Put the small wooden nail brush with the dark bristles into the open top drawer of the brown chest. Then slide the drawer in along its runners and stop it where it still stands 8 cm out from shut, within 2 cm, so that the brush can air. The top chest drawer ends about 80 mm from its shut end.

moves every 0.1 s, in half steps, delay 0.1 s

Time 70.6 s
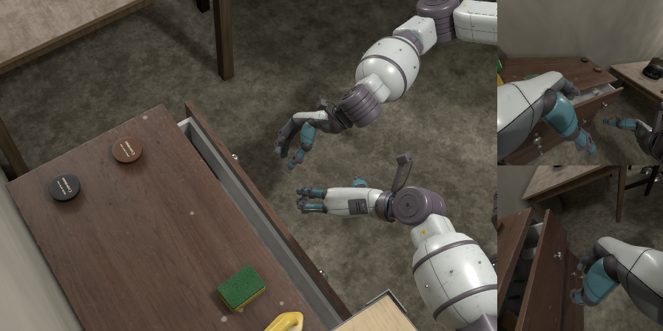C559 R518901495449564443463544582050t522522653i530593654m506593654e625876592 L540860448481573565596500528116t521510653i530374655m506374655e622820314

hold
hold
hold
hold
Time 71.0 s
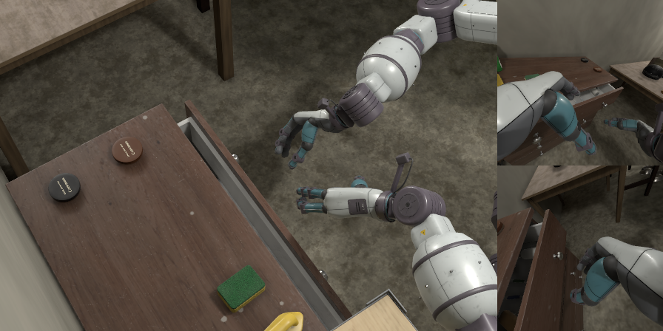C559 R518901495449564443463544582050t522522654i530593654m506593654e625876592 L540860448481573565596500528116t521510653i530374655m506374655e622820314

hold
hold
hold
hold
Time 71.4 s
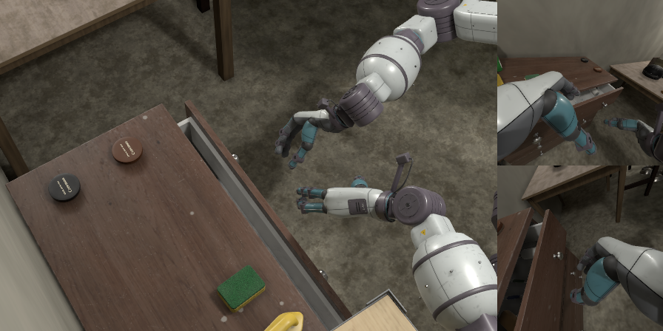C559 R518901495449564443463544582050t522523654i530593654m506593654e625876592 L540860448481573565596500528116t521510653i530374655m506374655e622820314

done
